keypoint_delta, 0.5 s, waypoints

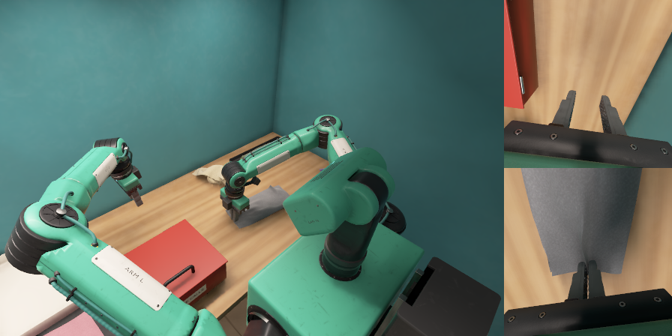R -37 826 771, 0 100 1, 69 1 -73, 4. L -363 688 714, 10 99 11, -69 -1 72, 37. Base. Camera 841, 2 61 79, 100 -3 0

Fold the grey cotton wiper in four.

R510484510492500491492500491 L500500500 B500500500
